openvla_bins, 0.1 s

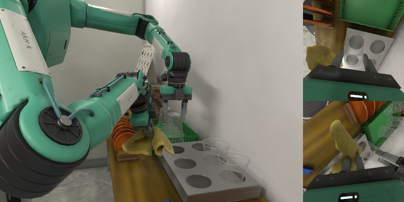R -4 99 799, 25 69 68, 12 -72 69, 15. L 84 64 907, -5 98 20, 96 -1 26, 59. Base. Camera 452, 0 -97 -23

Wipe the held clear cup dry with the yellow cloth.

128 133 127 116 119 130 22 126 122 131 123 123 134 132 128 128 128
